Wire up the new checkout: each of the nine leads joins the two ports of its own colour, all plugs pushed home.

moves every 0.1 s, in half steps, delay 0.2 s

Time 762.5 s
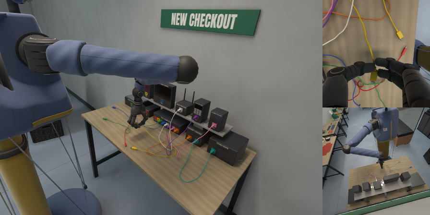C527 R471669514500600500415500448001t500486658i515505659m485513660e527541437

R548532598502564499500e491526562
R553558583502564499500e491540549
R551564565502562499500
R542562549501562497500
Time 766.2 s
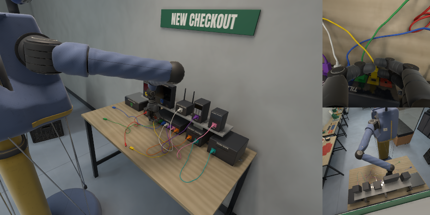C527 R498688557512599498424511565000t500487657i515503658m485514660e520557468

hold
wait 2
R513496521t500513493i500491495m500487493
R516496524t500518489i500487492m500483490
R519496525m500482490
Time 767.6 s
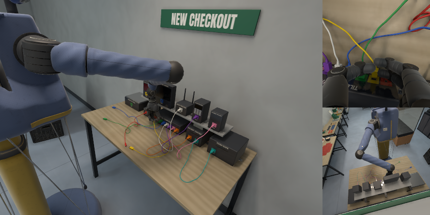C527 R498688557512599498425511565000t500487657i515503658m485514661e520557468

hold
hold
hold
hold
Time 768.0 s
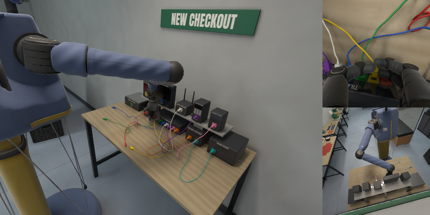C527 R498688557513599498425511565000t500487657i515503658m485514661e520557468

hold
hold
R515502520
R509502514
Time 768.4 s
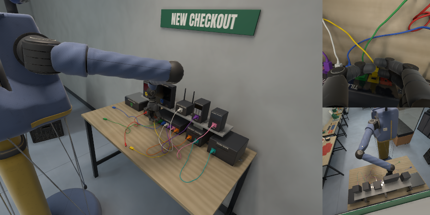C527 R498687558512599498425511565000t500487657i515503658m485514661e520557468

R503502508
R496498501500500500500
R491494497e501494497
R486492490t500519488i500486491m500481489
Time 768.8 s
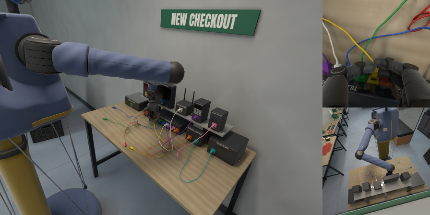C527 R498688557512599498425511565000t500487657i515503659m485514661e520557468

R482490485
R482492483t500518488i500486491m500482490
R485492488t500515491i500488493m500485492
R492496494t500511494i500491495m500488494
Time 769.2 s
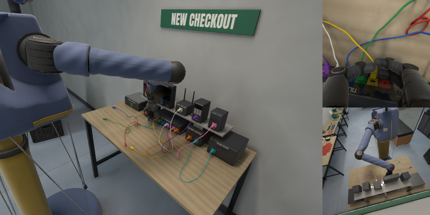C527 R495687555513599498425511565000t500488658i515503659m485513661e521556466

Rt500509495i500493496m500490495
hold
hold
hold
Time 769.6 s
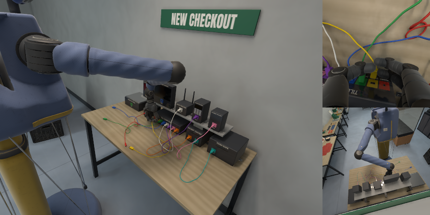C527 R495687554512599498425511565000t500488658i515503660m485513661e521556466

R497500499506496492500
R497506499511490484500
R499508498515488480500t500510494i500492495m500489494
R500506500513490481500t500509495i500493496m500490495
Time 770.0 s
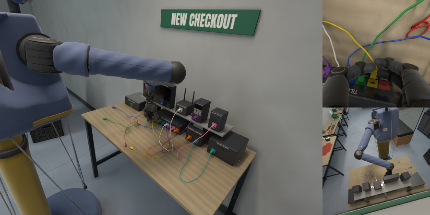C527 R495688554518598502423512563000t500488658i515503660m485513661e521556464

R497504499508494487500
R496502499504496494500
hold
hold
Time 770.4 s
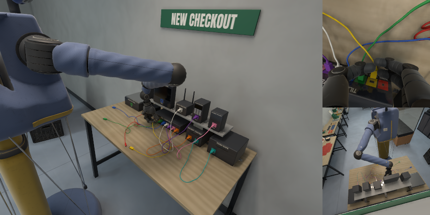C527 R495689554527596510421516560000t500488658i515503660m485513661e521558462

R498496501
hold
Rt500508495i500494496
R499490504501502502500t500507496i500495497m500492496
R504484507501502504500t500505498i500496498m500493497
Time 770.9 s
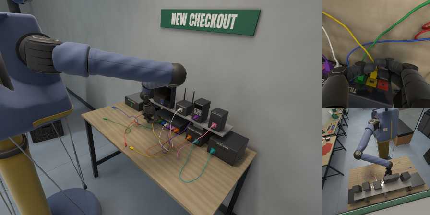C527 R495689554527596510421516559000t500488658i515503660m485513661e521558462

R507490508i500497498m500494497
R507500508t500504498
R505504509i500498498e498500507
R504502507t500503498m500495497
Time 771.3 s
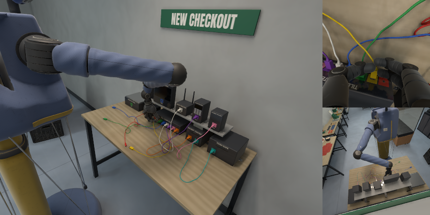C527 R497688556525596511421514560000t500487659i515503660m485513661e522557462

R502498506500500500500i500498499
R501496504t500503499
hold
R501496504t500504498m500494497
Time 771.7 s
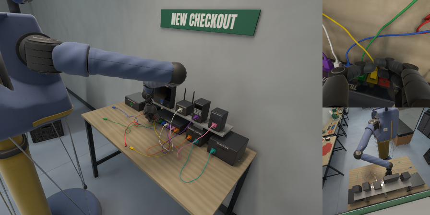C527 R498689557525596510421514560000t500487658i515503660m485513661e521557462

Ri500498498
Rt500505498i500497498
Rm500493497
hold
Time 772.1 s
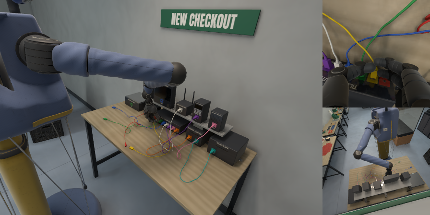C527 R498689557525596510421514560000t500487658i515503660m485513661e521557462

hold
R496496499
R492496496
hold
R497496499t500504498i500498498m500494497
R501496502t500502499i500499499m500495498
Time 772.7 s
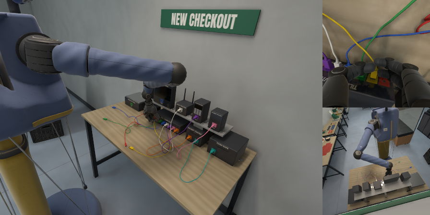C527 R498689557525596511421514560000t500487659i515503660m485513661e522557462

R503496503
R504496505
R504496505t500503499i500498499
R502498506t500504498m500494497
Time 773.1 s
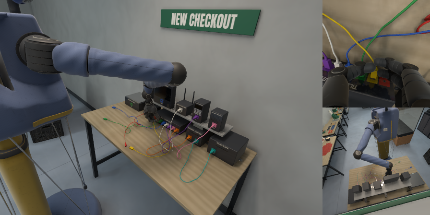C527 R498689557525596510421514560000t500487659i515503660m485514662e522557462

hold
Rt500505498i500497498
Rm500493497
Rt500506497i500496497m500492496
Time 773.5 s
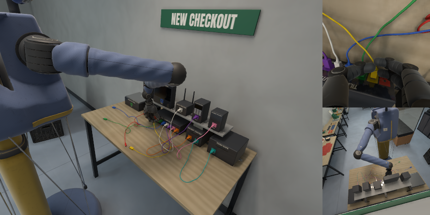C527 R498689557525596511421514560000t500487658i515503660m485514661e521557462

R505496509t500510494i500493495m500489494
R508494512t500512493i500491494m500487493
R511492515
R514492516
R514494516
hold
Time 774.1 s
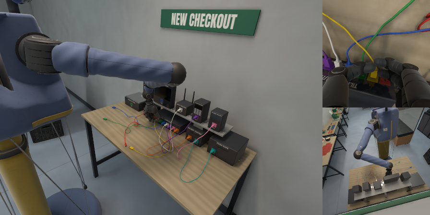C527 R499688558525596510421514560000t500487658i515503660m485514661e521557463

hold
R508494512
hold
R508494512500500500500
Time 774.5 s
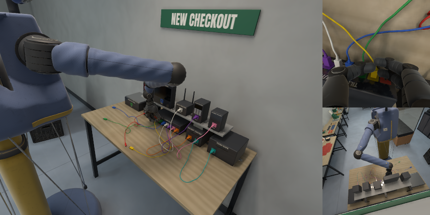C527 R500689558524596510421513560000t500487658i515503660m485514661e521557463

hold
R505494509t500505496i500500497m500494495
R503494508t500492500i500516500m500507498
R499494504t500482501i500521500m500516499
R496492501t500479502i500524501m500517500
R496490501t500480503i500517501
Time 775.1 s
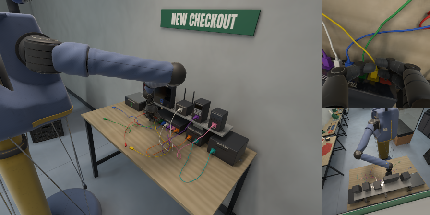C527 R500689559525596511421513560011t500483657i515514659m485519659e521557463

R493490498t500486502m500505500
R492482494t500490502
R489472491498498501500i500501500
R479462482496488506500t500504499e506472487
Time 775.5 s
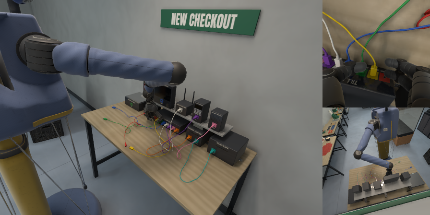C527 R499686558525596510421514560046t500462660i515530660m485531660e522556462

R470456472489478512500t500507499e508470480
R465450465488474515500t500507499e508472474
R465444465488474515500e508468474
R473438469488472515500e508464474
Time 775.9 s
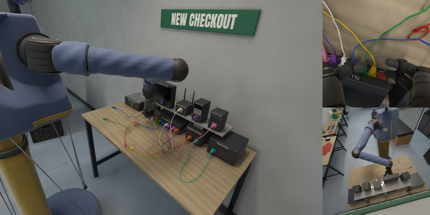C527 R494678553517598508413511548042t500466659i515530660m485531660e523549458

R478434472489472516500e508462472
R476438466489472516500
R474444460491470516500e507452470
R469456451493458511500e505442471
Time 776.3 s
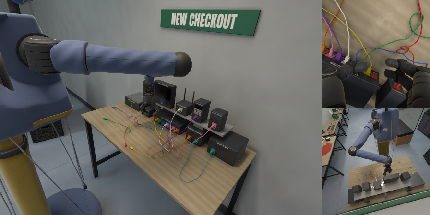C527 R488665546505600503404504529040t500468659i515530660m485531660e525541452

R466470444497442503500e504456467
R462484437498428501500e505478458
R461492435498418501500e504488461
R463500434498416501500e502494463
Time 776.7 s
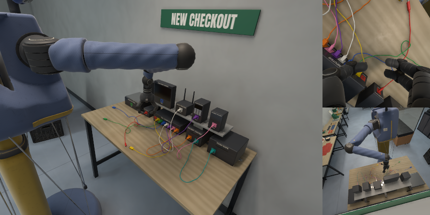C527 R482658534501600501401501488040t500468659i515530660m485531660e526531445

R462506437498416501500e502500463
R463516441498418501500e502508468
R466520442497418499500e505522458
R466522444499420498500e503532459
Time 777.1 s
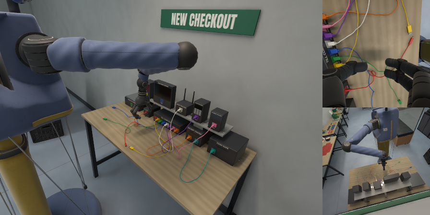C527 R474660520500600500428500431040t500468659i515530660m485531660e527530437

R463526441498418501500
R463524441498416501500
R465526440498416501500e502514468
R466528442500416500500
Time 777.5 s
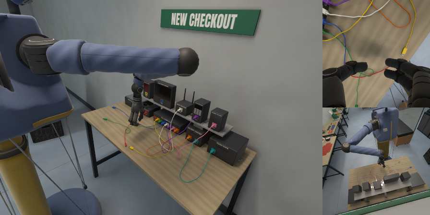C527 R467666507500600500482500402040t500468659i515530660m485531660e528536430

R465530444500416500500
R465534444499416498500e497528472
R468538448499416498500e499526473
R470544455498416501500e500530475
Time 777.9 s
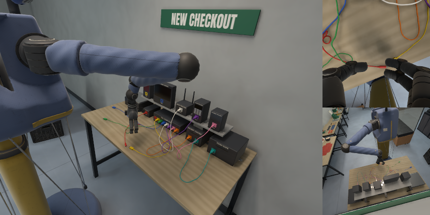C527 R460673494500600500544500410040t500468659i515530660m485531660e528540425

R472550454498414501500e496534476
R475546464500416500500
R479538469500416500500
R485526480500416500500
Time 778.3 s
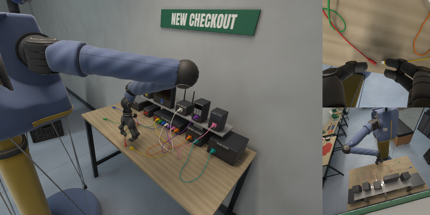C527 R455683485500600500589500454040t500468659i515530660m485531660e527547422

R489516487500418500500
R494508494499424498500
R497502497499436498500
R496498499500460500500
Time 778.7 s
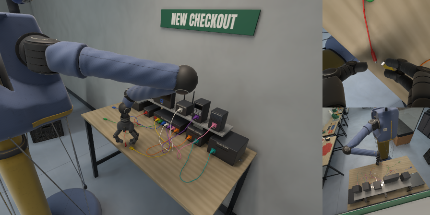C527 R453688482500600500599500513040t500468659i515530660m485531660e527551421

hold
R498498501500498500500
hold
R496498501t500504500i500497500m500497500
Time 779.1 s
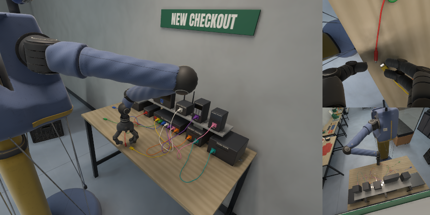C527 R453688482500600500595500531040t500468659i515530660m485531660e527551421

R491506516500498500500t500512500i500488500m500488500
R484514535500496500500t500504498i500497499m500496499
R481516544498496501500t500500499i500498500m500498500
R482516542500496500500t500501500i500495500m500495500
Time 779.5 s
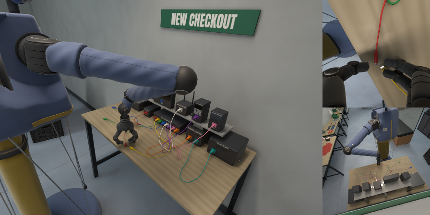C527 R452690485500600500595500532025t500475659i515523660m485523660e527553426

R488518527500496500500t500502501i500496501m500495501
R493520511t500504500i500495500m500495500
R496518501t500504500i500497500m500497500
R497514499t500504500
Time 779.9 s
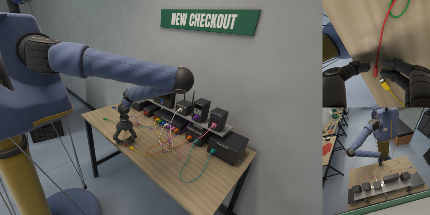C527 R449695491500600499594501534022t500476659i515521660m485520660e526557435

R497510499t500502499i500497499m500497499
Rt500508495i500492496m500492496
R496502501t500506496i500494497m500494497
Rt500503499i500497499m500497499
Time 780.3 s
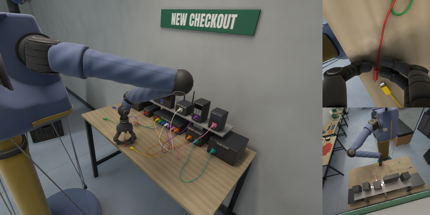C527 R449697491500600500594500534014t500480657i515517659m485516659e526558435

Rt500496504i500505503m500505503
Ri500506503m500507503
Ri500506503m500508504
R497500499t500504502i500497502m500498502
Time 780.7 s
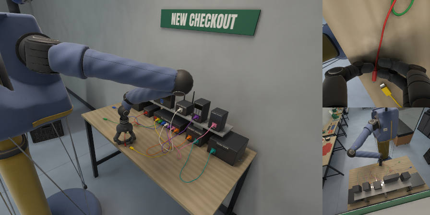C527 R449697491500600500594500534011t500482657i515516659m485516659e526559435

R497498497t500505501i500496501
R498498494
Rt500504500i500495500m500495500
Rt500504500i500495500m500495500
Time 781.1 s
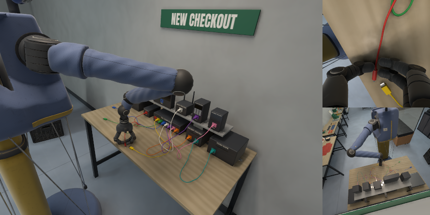C527 R449697491500600500594500534005t500486659i515514660m485514660e526558434

Rt500498500i500495500m500499500
Ri500494500
Ri500494499m500501499
Ri500494500
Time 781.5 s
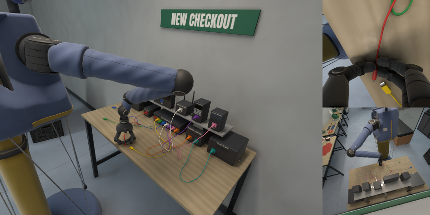C527 R449697491500600500594500534003t500485659i515509661m485513660e526558434

Rt500501500i500499500m500499500
Rt500503499i500499499m500497499
Rt500504498m500496499
Rt500504498i500498498
